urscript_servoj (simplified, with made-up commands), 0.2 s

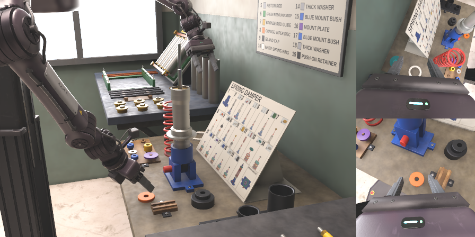R joints 10 48 -83 82 11 -6 -140, 310 -164 55, 43 43 -79, 71 -71 0, 66. L joints 69 66 -98 81 -36 20 -131, 545 315 301, 30 -51 -81, -86 -50 0, 66. Torso joints 943. Base. Camera 424 -1138 575, 0 95 -31, 100 -1 -3
right: servoj([0.1726, 0.8406, -1.4515, 1.4313, 0.1856, -0.1108, -2.4391])
right: rq_move(101)
left: servoj([1.2114, 1.1439, -1.7049, 1.4157, -0.6273, 0.3564, -2.2837])
left: rq_move(102)
set_torso([0.943])
set_base([0.000, 0.000, 0.0000])

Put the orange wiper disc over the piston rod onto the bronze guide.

right: servoj([0.1724, 0.8428, -1.4513, 1.4297, 0.1853, -0.1072, -2.4381])
left: servoj([1.2109, 1.1430, -1.7045, 1.4162, -0.6270, 0.3556, -2.2831])
